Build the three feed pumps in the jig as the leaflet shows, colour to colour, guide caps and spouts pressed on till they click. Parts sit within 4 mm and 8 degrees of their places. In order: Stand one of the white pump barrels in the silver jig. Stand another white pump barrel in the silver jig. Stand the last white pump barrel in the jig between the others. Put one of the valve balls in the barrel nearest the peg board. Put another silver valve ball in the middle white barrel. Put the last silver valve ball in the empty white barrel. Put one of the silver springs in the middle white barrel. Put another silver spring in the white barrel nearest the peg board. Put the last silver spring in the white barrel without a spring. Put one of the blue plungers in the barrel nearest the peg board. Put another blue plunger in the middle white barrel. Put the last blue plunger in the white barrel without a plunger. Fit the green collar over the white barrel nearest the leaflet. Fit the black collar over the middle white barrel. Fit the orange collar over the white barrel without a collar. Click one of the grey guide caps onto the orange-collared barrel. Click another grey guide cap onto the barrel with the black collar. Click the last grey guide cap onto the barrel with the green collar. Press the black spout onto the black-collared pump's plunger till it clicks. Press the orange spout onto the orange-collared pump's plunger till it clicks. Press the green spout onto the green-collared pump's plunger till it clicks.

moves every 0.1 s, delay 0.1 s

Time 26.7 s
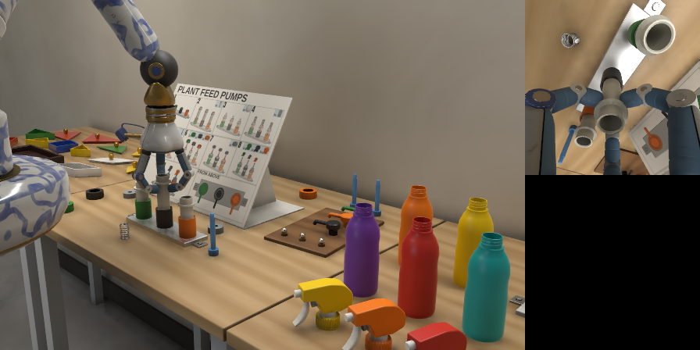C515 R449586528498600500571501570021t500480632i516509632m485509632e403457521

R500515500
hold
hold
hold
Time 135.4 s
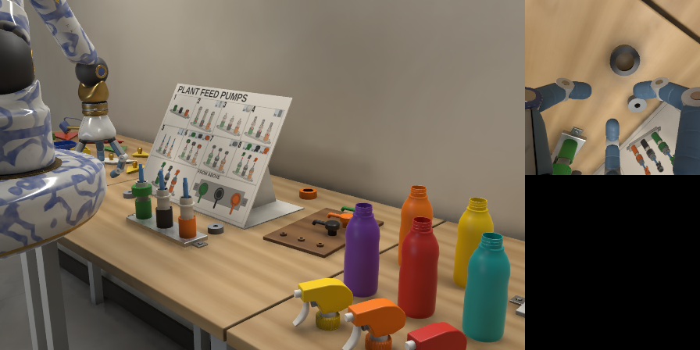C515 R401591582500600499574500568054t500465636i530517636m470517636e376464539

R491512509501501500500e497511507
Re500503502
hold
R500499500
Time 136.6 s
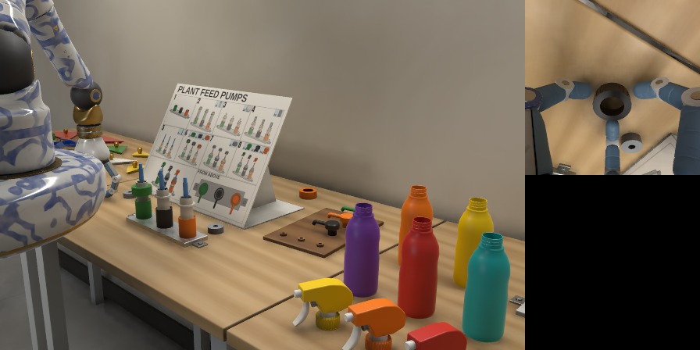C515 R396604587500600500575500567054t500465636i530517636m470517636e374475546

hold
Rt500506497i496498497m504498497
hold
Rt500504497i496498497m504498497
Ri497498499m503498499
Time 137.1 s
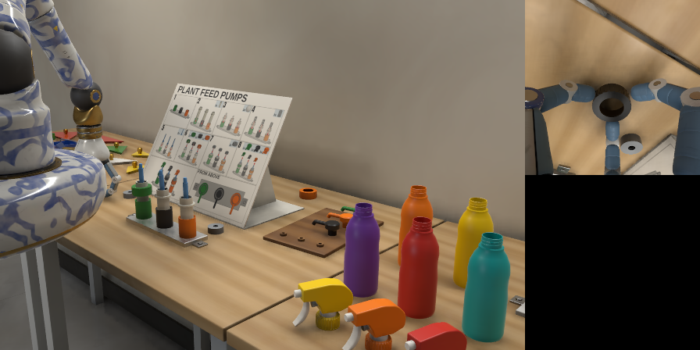C515 R396604587500600500575500567046t500470633i527516634m473516633e374475546

Ri497498499m503498499
Rt500501500
Rt500502500
hold
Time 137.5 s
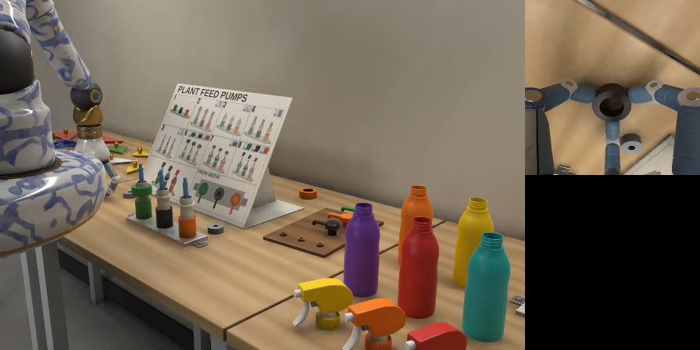C515 R396604587500600500575500567041t500470632i525514633m476514633e374475546

Rt500505498i494497497m505497497
Rt500511495i486492492m514492492
R501494498t500514493i482490489m517490489
R504484496t500510495i487493493m513492493
R510474490t500508497i490495495m509494496
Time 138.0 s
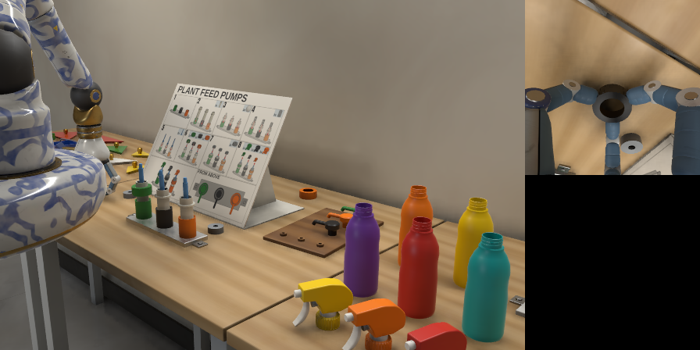C515 R396604587500600500575500567036t500473632i523513631m478513631e374474546

R519467480t500505498i493496497m507496497
R526463473t500504498i495498498m504497498
R529463469499501500500t500503499i497498499m503498499
R531465468t500502499i497499499m502498499
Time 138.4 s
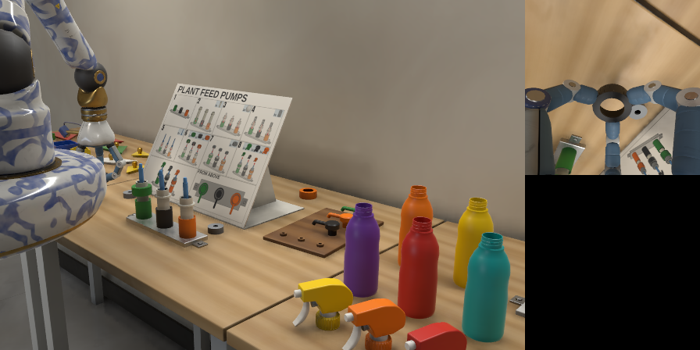C515 R403591579500600501575499567037t500473632i523513632m477513632e378462539

R531467467499501500500t500501499i498499499m501499499e513472473
R532469466499502500500i499499500m501499500
R533471465
R535474463499501499500t500501500
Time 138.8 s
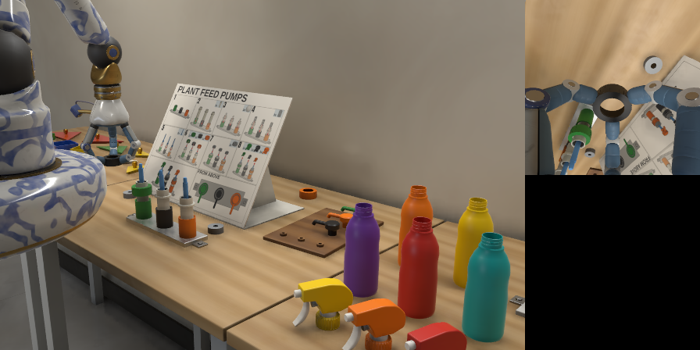C515 R416576565500600501576500565039t500472632i523514632m476514632e385449527

R536477462499501499500i498499499m502499499
R537481461
R538485460499501500500
R539491459t500502499e517492484
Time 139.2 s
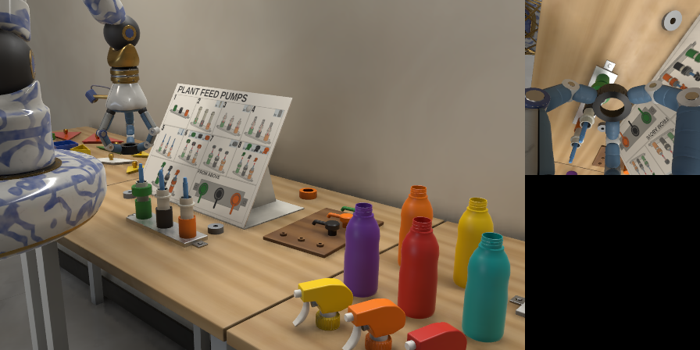C515 R430567549500600501577500564039t500472633i524514633m476514632e393440514

R539498459499501499500m502499499
R534504464499501499500
R526510472499501499500
R516510483i497499499
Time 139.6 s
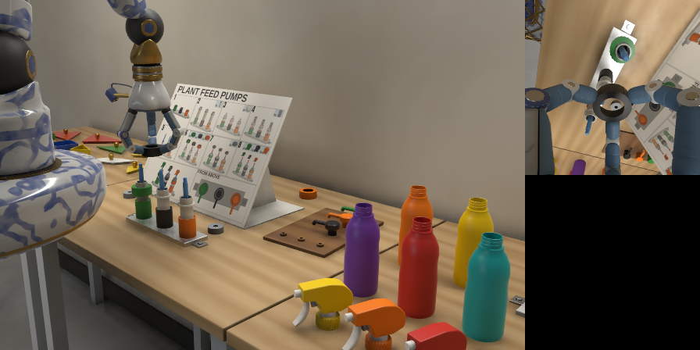C515 R443565534500600501578500563039t500472632i524514633m476514632e401438509

R507505493
Rm503499499
hold
hold
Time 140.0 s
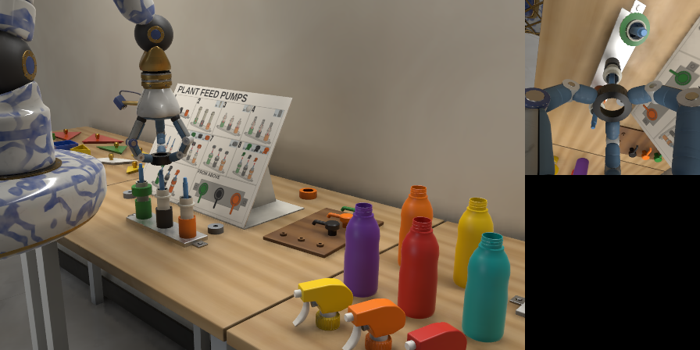C515 R449568528500600500578500563039t500472632i523514633m476514632e405439510

R498512501500500501500
R496524501
R499533500
R501534499501500501500i498498499m502499499
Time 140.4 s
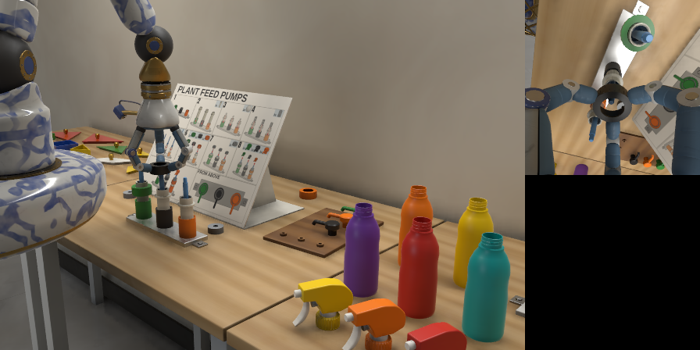C515 R448575528499600500578501563039t500472632i523514633m477514632e407441514

R502528499
R501520499
R500515500i498499499
R500513500
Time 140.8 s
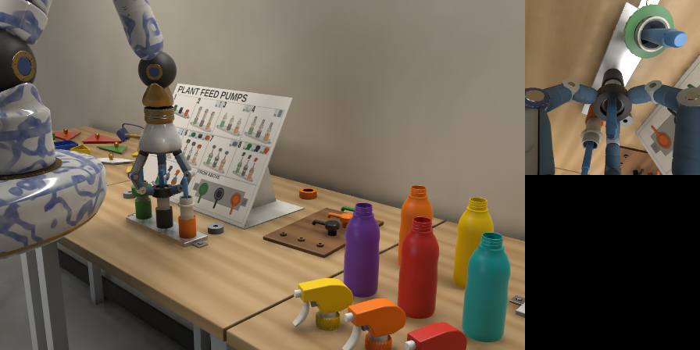C515 R448585528499600500578501563039t500472632i524513633m477514632e418448521

R500508500
hold
R500500500
Ri497499498m502498499
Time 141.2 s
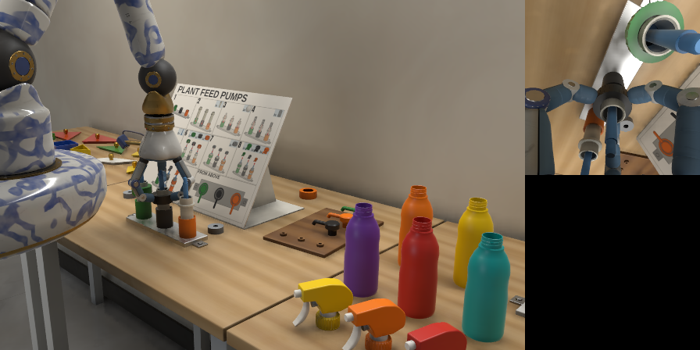C515 R448589528499600500578501563039t500472632i524514633m477514632e422450522

hold
hold
Rt500502499i497498499m503498499
Rt500503499
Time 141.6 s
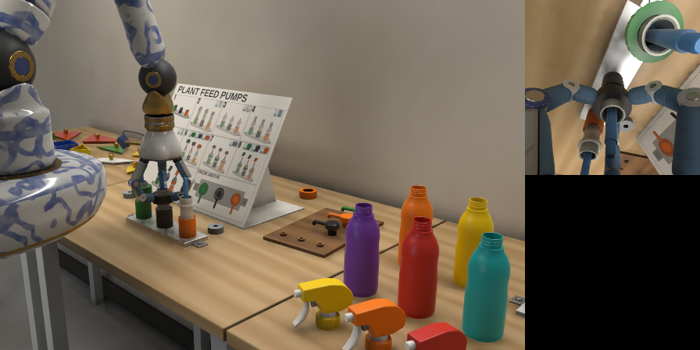C515 R448589528499600501578501563038t500472632i523514632m476514632e422450522

Ri496498499m504498499
R500499500t500501499i498499499m502499499
Rt500499500i500500499m499500500
R500499500i501501500
